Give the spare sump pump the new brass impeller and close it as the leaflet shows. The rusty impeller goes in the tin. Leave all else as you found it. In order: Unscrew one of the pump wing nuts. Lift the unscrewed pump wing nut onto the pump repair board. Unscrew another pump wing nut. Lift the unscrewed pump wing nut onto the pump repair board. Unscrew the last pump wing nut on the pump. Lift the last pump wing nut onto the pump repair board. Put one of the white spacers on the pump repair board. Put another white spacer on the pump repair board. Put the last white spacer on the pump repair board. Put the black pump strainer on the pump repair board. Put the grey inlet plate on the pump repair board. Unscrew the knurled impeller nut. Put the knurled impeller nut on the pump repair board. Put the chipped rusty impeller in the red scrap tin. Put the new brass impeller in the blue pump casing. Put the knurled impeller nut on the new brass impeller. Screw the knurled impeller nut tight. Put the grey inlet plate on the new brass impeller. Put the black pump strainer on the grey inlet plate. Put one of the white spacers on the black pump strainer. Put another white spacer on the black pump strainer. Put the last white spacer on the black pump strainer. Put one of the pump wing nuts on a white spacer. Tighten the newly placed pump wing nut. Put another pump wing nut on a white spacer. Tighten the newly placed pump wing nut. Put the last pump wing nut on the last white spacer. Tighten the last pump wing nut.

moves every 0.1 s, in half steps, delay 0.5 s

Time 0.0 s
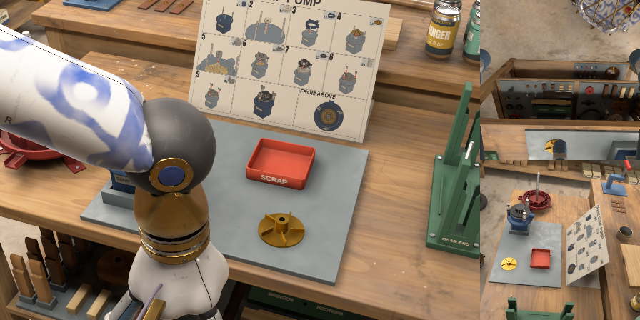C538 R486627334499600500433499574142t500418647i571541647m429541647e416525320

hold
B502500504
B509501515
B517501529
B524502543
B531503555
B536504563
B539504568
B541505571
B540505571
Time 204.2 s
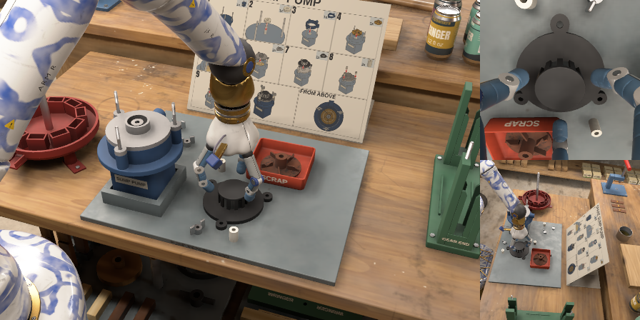C538 R498668444500600500435500576071t500456647i537522646m462522647e460548399

R500508500
R500508500
R498510499
R500510500
R500508500
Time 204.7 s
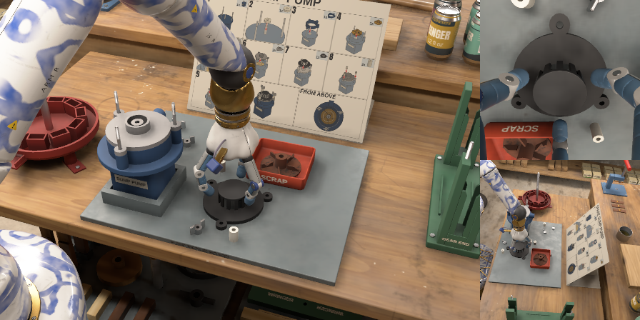C538 R498670444500600500435500576071t500456647i537522646m462522647e461550400

hold
hold
hold
R500500500t500505500i495497500m505497500
Rt500511500i490495500m510494500
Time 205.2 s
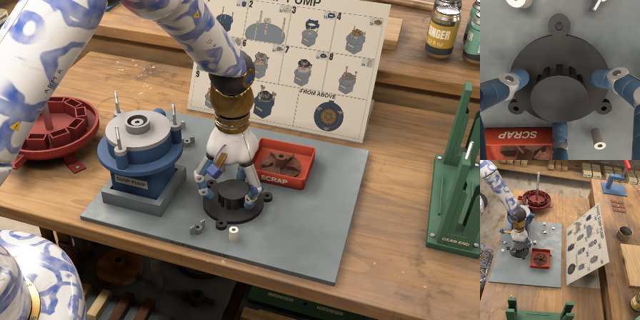C538 R498673444500600500435500576071t500456647i537522646m462522647e461551401

Rt500512500i490494500m510494500
Rt500502499i497498499m503498499
Rt500506498i492495497m508495497
Rt500512496i484491494m516491494
Rt500516495i480489492m520489492
Ri481489493
R500490500
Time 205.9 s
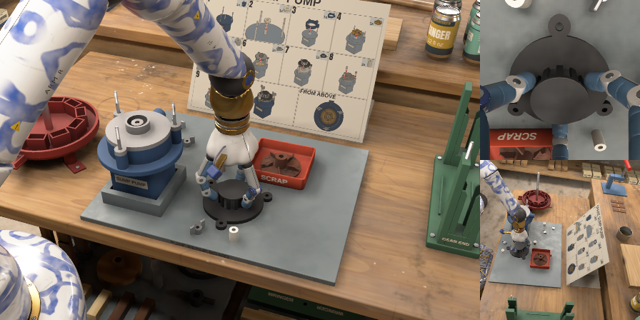C538 R498673444500600500435500576055t500465647i531518647m469518647e462551401

R500474500
R501452498
R501426498
R498406499
R498398499
R498398499500502500500
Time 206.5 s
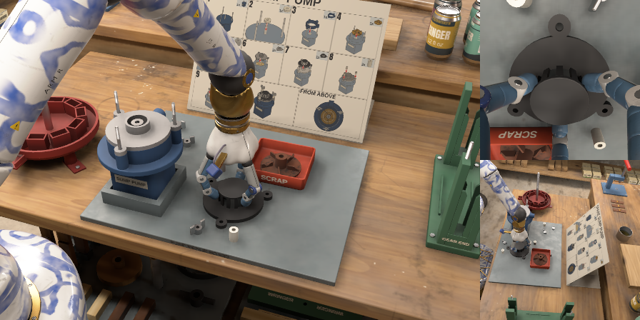C538 R498672444500600500435500576052t500466646i529517646m471517646e461551401

R500396500
R498396499
R496398500
R478410504
R450432512
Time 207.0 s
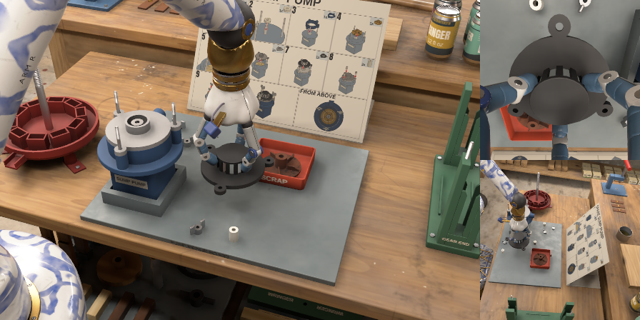C538 R498649444500600500435500576052t500466646i529517646m471517646e454541393

R426456520
R409482522
R402496523
R401498524501500503500m518489493
R404500523
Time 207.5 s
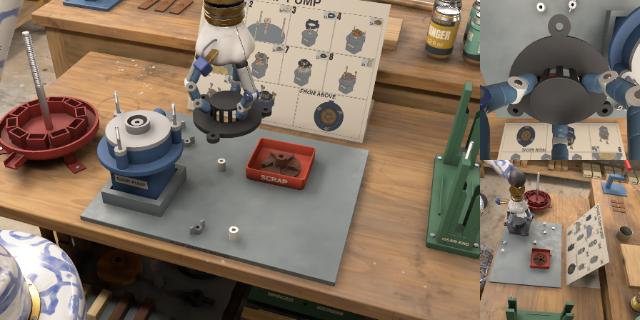C538 R494623444501600500436500576052t500466646i529517646m471517646e445534385

R410502520
R430510517
R460522511
R485524503
hold
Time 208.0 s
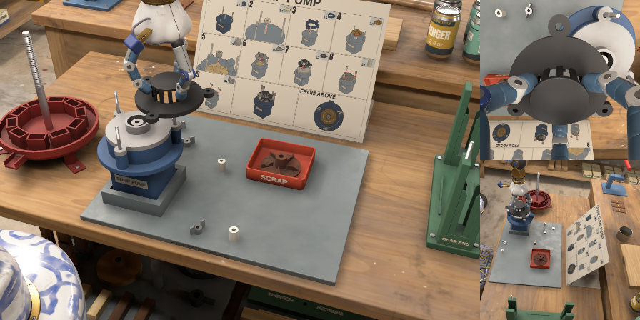C538 R469619450501600500436500576052t500466646i529517646m470517646e434529382

R498500499
hold
R500500500
R500502500
R500506500
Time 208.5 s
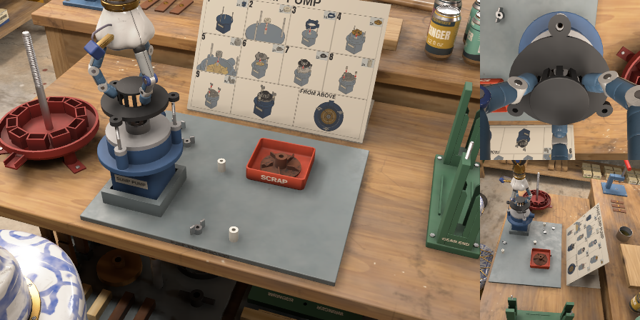C538 R456623453500600500436500576052t500466646i529517646m470517646e430528382

R500510500500498500500
R500510500
R500510500
R500510500
R502510501
R502510501
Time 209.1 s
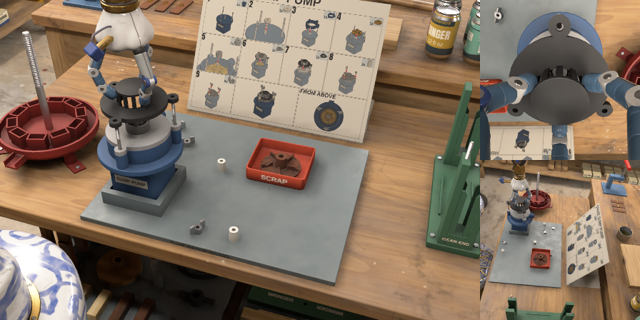C538 R455624453500600500436500576052t500466646i529517646m470517646e430529382

R501508498
R499508497
R500510500
R500510500
R500510500
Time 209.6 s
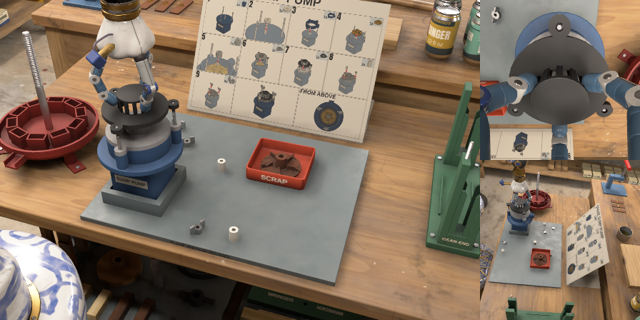C538 R456627453500600500435500576052t500466646i529517646m470517646e431529383

R500510500i482488493
R500510500
R500510500
R500510500
R500510500
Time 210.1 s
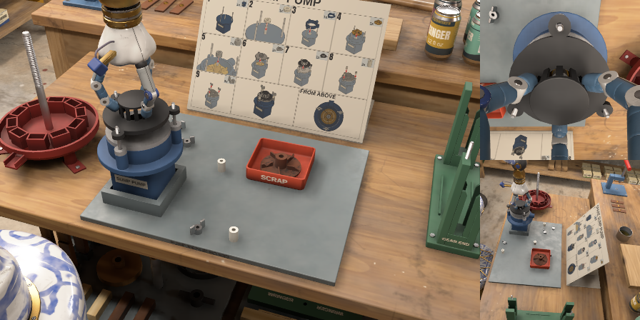C538 R456630453500600500435500576052t500466646i529517646m470517646e432530384

R500510500
R500508500
R500510500
R500510500
R500508500
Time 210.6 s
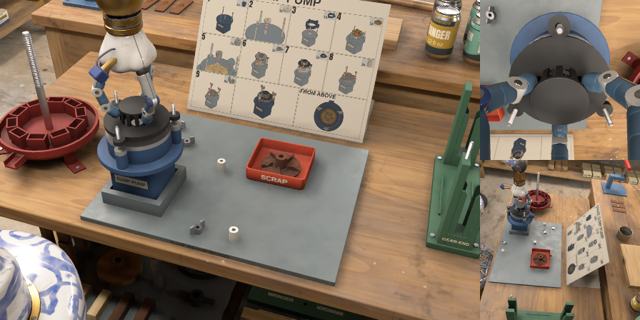C538 R456633453500600500435500576052t500466646i529516646m470517646e432530386

hold
hold
Rt500512496i485491495m514491495
Rt500505499i494496499m506497499
Rt500499500i501500500m499500500
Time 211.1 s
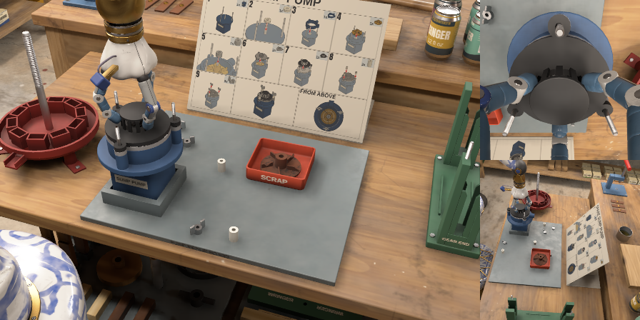C538 R456636453500600500435500576052t500466646i529516646m470517646e433531387

Rt500499500i501500500m499501500
Rt500498500i501501500m499501500
Rt500498500i502501500m499501500
Rt500495500i505503500m496502500
Rt500495500i505503500m495503500
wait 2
R500498500
R500484500
R500468500
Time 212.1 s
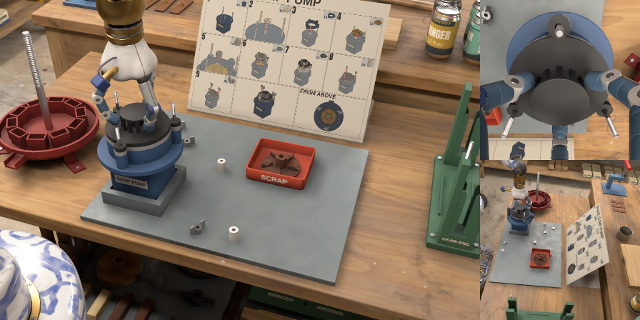C538 R456637453500600500435500576060t500462646i533519646m467519646e433531387

R501464498t500499501
R501470498
R500484500
hold
hold
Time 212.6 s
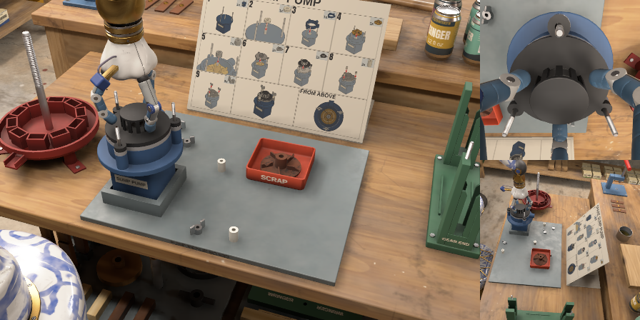C538 R456635453500600500435500576068t500458646i536521646m464521646e433531387

R504480502t500503500i498499501m502499501
R513464505t500508500i494497501m506497501
R535468514t500513499i490494500m510494500
R558484524t500513500i489494500m511494500
R574496531t500505500i496498500m505497500
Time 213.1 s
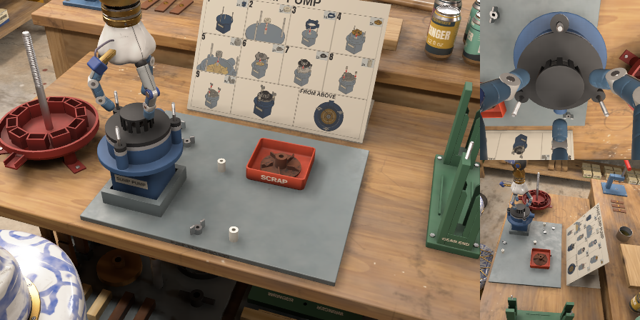C538 R456629453500600500435500576068t500457647i536521646m463521646e431529384

R584502533t500505499i493496498m507496498
R583512535t500503500i498499500m502499500
R581526534t500503499i497498499m503498499
R573546530t500508498i491495497m510495497
R559562525t500500501i500500501m500500501
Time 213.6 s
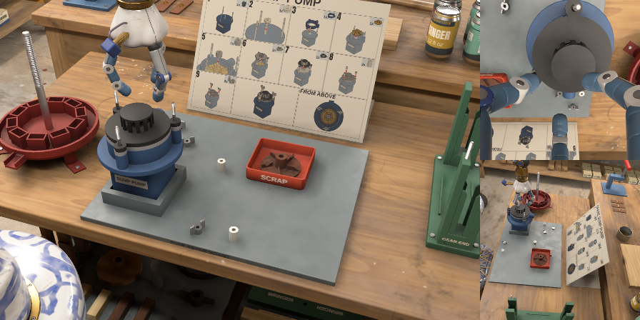C538 R463623456500600500435500576047t500469647i528516647m472516647e434531386

R544578519t500505499i494497498m506497498
R527588512t500497501i503502502m497502502
R512596507i502501501m498501501
R505596503
R502594501
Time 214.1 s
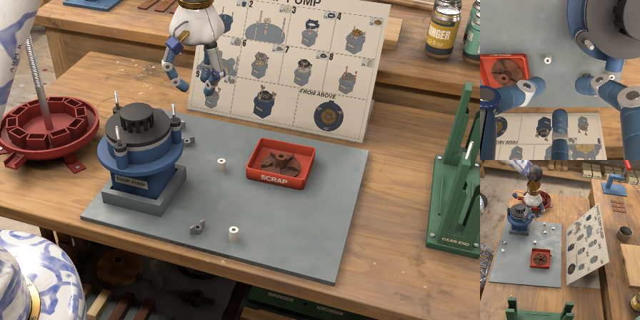C538 R485629466499600500435500576032t500476646i521512645m479512645e447541398

R500588500
R497572501
R497550501
R498526499
hold
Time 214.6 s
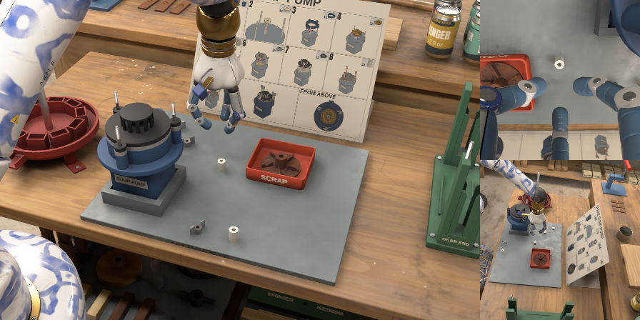C538 R492653469499600500435500576033t500475646i521512646m479512646e456552407

hold
hold
R500502500
R502504501
R502506501
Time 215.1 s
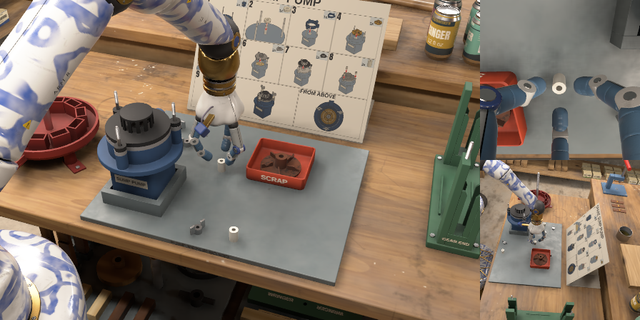C538 R492670469500600500435500576033t500475646i521512646m479512646e459559412

R501508498
R501508498
R500508500
R500510500
R500510500
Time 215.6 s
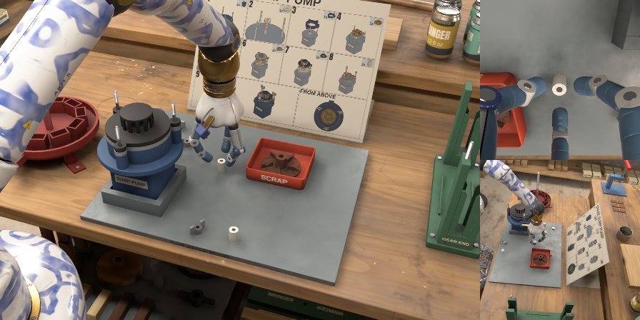C538 R492671469500600500435500576033t500475646i521512646m479512646e459559412

R500510500
R500510500
R500506500
R500502500
hold
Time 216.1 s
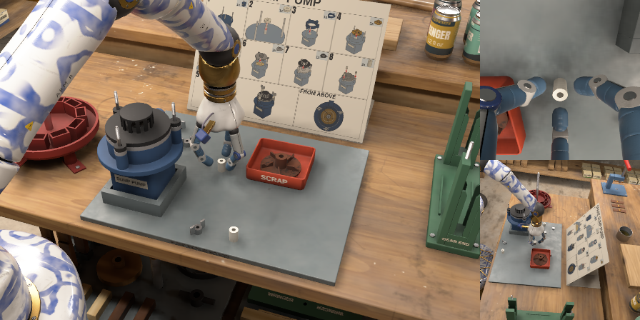C538 R492673469500600500435500576033t500475646i521512646m479512646e460560412

hold
Rt500502500i498499500m502499500
Rt500508500i493496500m507496500
Rt500512500i490494500m510494500
Rt500504500i497498500m503498500
Rt500504498i494496497m506496497
Rt500502500i498499500m502499500
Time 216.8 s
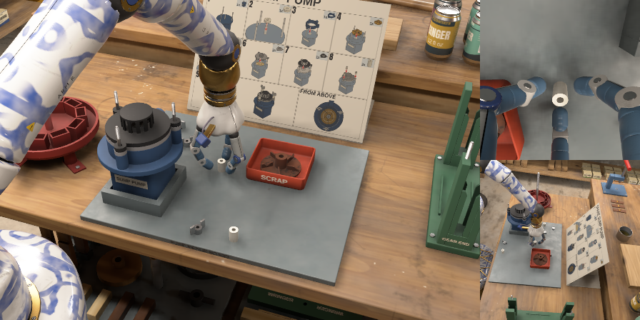C538 R492675469500600500435500576033t500475646i521512646m479512646e460562413

Rt500501500i498499500m502499500
Rt500504498i494497497m506497497
Rt500508495i489494493m511494493
Rt500509496i488493493m512493493
R500496500m510494494
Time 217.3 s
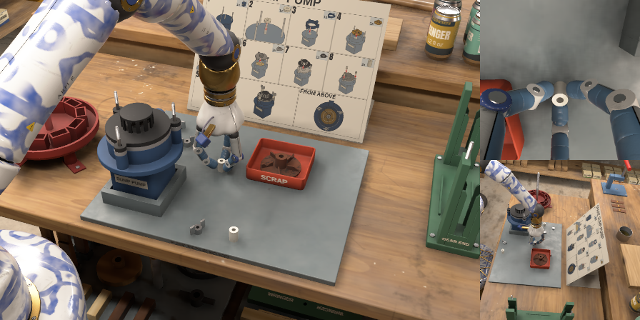C538 R492675469500600500435500576014t500485646i513507645m487507645e460562413

R500482500i490494494
R500462500500498500500
R498434499500486500500
R498410499498470499500
R499398497498456499500
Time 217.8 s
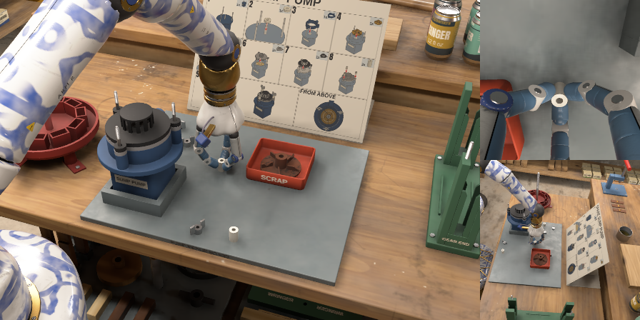C538 R492675469500600500435500576010t500486645i511507645m489506645e460562413

R498392499500446500500
R496392498500442500500
R490396493498442499500
R473402483497442501500
R455412474497442501500
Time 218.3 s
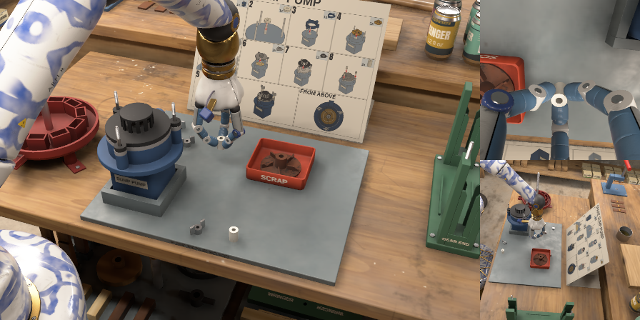C538 R492658469500600500424500565010t500486646i511507645m489506645e458555408

R437434462497444501500
R425458453497448501500t500509496i491493495
R434478458499466502500
R452492472499484502500
R475500487
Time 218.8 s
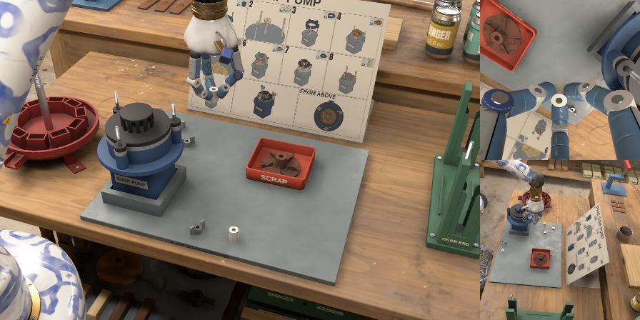C538 R488630466501600501401501515010t500486646i511507645m489506645e453543397

hold
hold
hold
hold
R500504500
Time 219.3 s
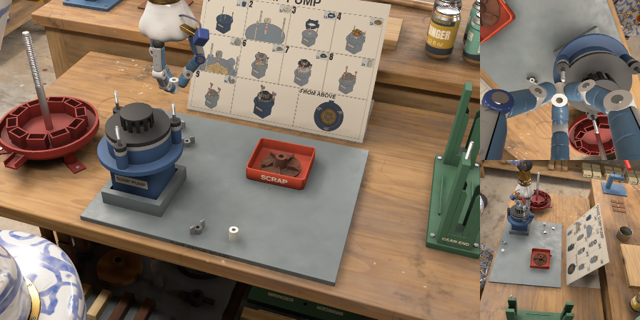C538 R472622456501600500402501482010t500486646i511506645m489506645e442533385

R500508500
R500510500
R500512500
R500512500
R500510500
R500510500
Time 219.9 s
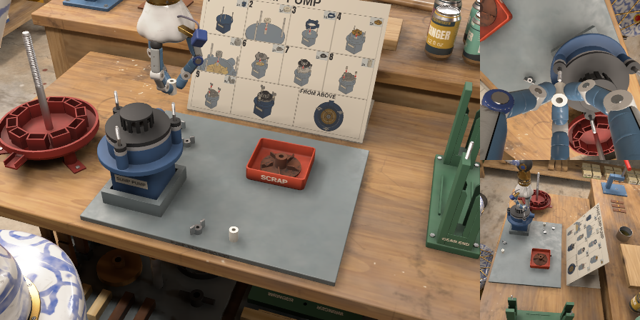C538 R472622456500600500402500482010t500486646i511506645m489506645e442532385

R500510500
R500510500
R500510500
R500510500
R500510500t500509495i490493494m509494495
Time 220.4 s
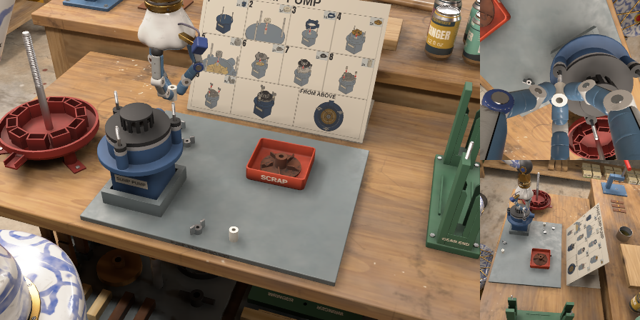C538 R472625456500600500402500482010t500486646i511506645m489506645e443533385

R500510500
R500510500
R500510500
R500510500
R500510500
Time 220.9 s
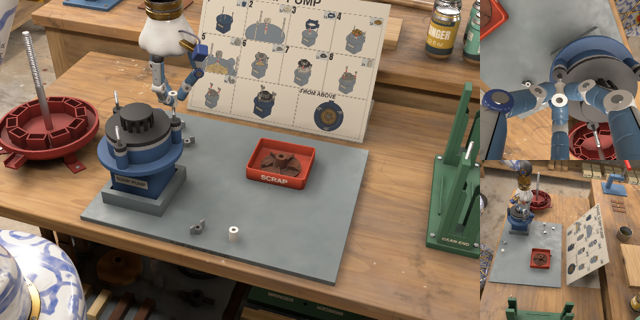C538 R472628456500600500402500482010t500486646i511506645m489506645e444534386

R500508500
R500508500
R500510500
R500510500
R500510500
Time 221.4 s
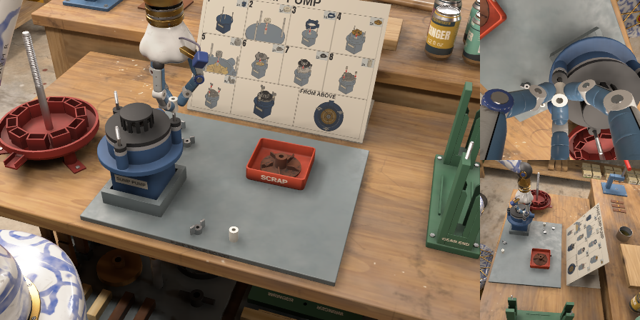C538 R472631456500600500402500482010t500487645i511506645m489506645e444534387

R501510498
R501510498
R500510500
hold
hold
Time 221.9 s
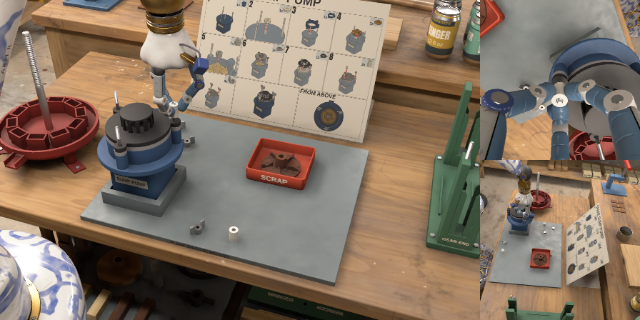C538 R472634456500600500402500482010t500487645i511506645m489506645e445535388

hold
Rt500504498i495496497m505497498
Rt500501500i499500500m501500500
R500500500500498500500t500499500i501500500m499500500
Rt500499500i501501500m499501500
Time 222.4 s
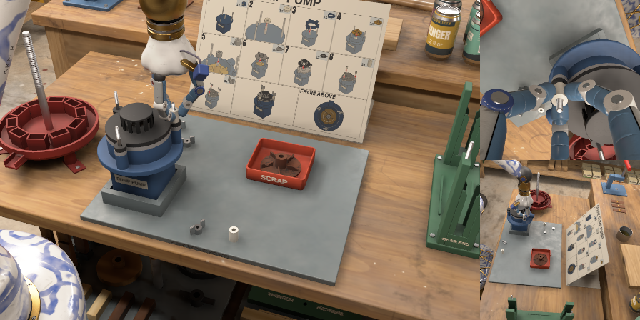C538 R472636456500600500402500482010t500487645i511507645m489507645e446535389

Rt500498499i502501499m498501499
R500498500t500497500i502501500m498501500
Rt500492500i507504500m493504500
R500492500t500493501i507504501m493504501
R500470500t500494501i506503501m494503501
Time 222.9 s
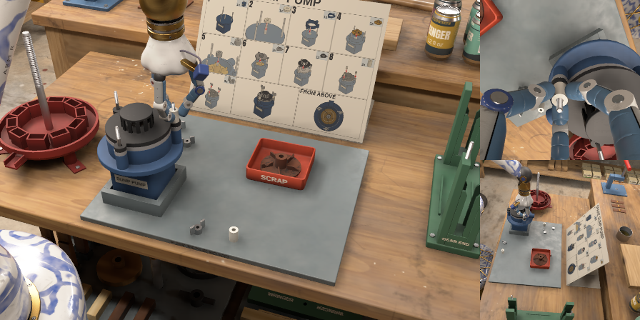C538 R472636456500600500402500481013t500485646i513508646m488507646e446535389

R499450502
R495442509m498501501
R489446526
R477468556
R469490583
R464504597
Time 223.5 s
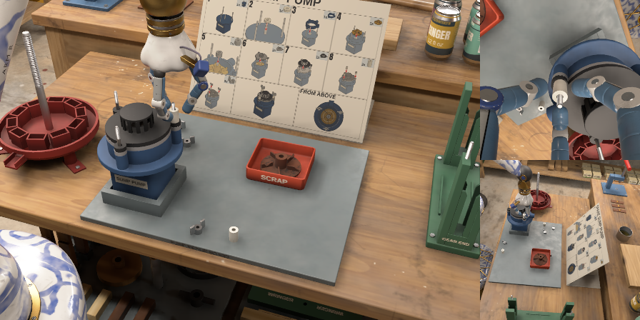C538 R472633456500600500402500481030t500477646i520512646m481511646e445535388

R462512597502502501500
R463530591
R467552582
R476576562
R486594540
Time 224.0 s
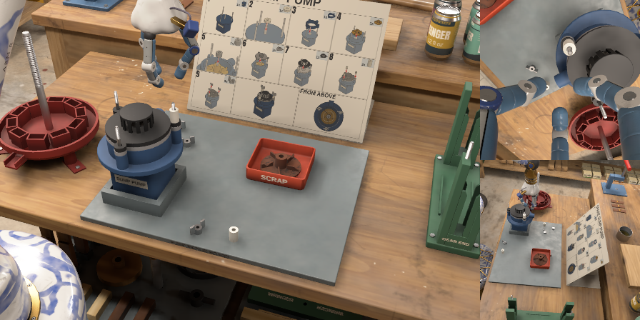C538 R467622468500600500402500481033t500475646i521512646m479512647e444537393

R494602520
R498606508
R500606500
R501602498
R501582498
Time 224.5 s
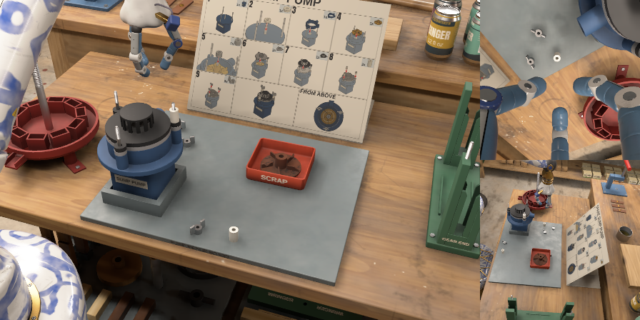C538 R458634491500600499402500482033t500475646i521512646m479512647e446551413

R502556501
R501528498
hold
hold
R500500500
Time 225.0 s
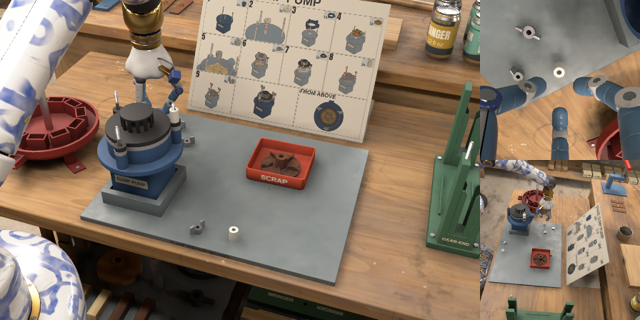C538 R457662493500600499402500482033t500475646i521512646m479512647e448562421

hold
R500502500
R500504500
R500508500
R500510500
